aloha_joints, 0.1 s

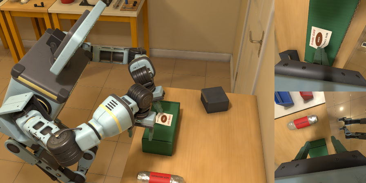R joints 142 39 -92 91 -73 102 -35, 535 -216 212, -4 0 -100, -100 3 4, 71. L joints 112 17 -69 99 59 -102 -20, 568 40 120, 39 -1 -92, -92 3 -39, 0. Torso joints 332. Base. Camera 754 -1032 1132, -20 75 -63, 97 22 -5
[1.950, 0.296, -1.206, 1.719, 1.038, -1.786, -0.344, 0.00, 2.475, 0.680, -1.603, 1.584, -1.269, 1.776, -0.613, 0.64, 0.332, 0.000, 0.000, 0.000]

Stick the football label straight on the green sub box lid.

[1.978, 0.282, -1.239, 1.619, 1.177, -1.775, -0.375, 0.01, 2.475, 0.680, -1.603, 1.583, -1.269, 1.775, -0.614, 0.64, 0.333, 0.000, 0.000, 0.000]
